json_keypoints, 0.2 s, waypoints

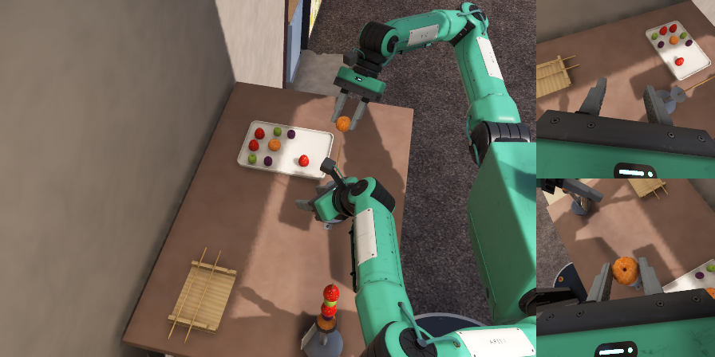R 438 -315 318, 35 53 -77, 83 -56 0, 38. L 522 -123 259, 51 -57 -65, -74 -67 0, 53. Base. Camera 608 678 1228, 1 -66 -75, -100 -2 0
{"right": {"points": [395.4, -378.2, 411.2, 413.4, -298.7, 318.4, 461.6, -331.3, 318.2]}, "left": {"points": [460.1, -55.1, 337.0, 494.4, -147.5, 259.4, 548.7, -98.5, 259.5]}, "base": [0.0, 0.0, 0.000]}

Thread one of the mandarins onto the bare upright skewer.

{"right": {"points": [399.2, -354.8, 407.3, 418.4, -276.1, 314.5, 464.4, -307.1, 314.3]}, "left": {"points": [460.0, -53.7, 337.0, 494.3, -146.1, 259.6, 548.6, -97.1, 259.6]}, "base": [-0.1, 0.1, 0.000]}
